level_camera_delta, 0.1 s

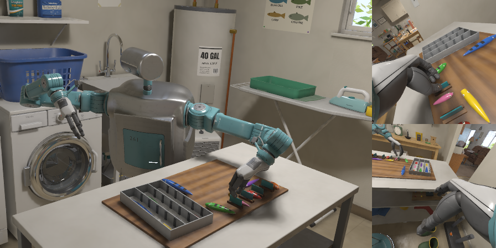R -379 523 1462, 45 88 13, 27 0 -96, 96, tips 15 -12 123, 21 106 124, 4 106 125. L 217 611 1191, -23 96 13, 69 7 72, 13, tips 15 -32 124, 24 -60 125, 6 -61 125. Base. Camera 674, 2 31 95, 100 -7 0

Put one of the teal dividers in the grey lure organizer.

R500500500 L502517501500499500501t500500500i500500500m500500500 B500500500
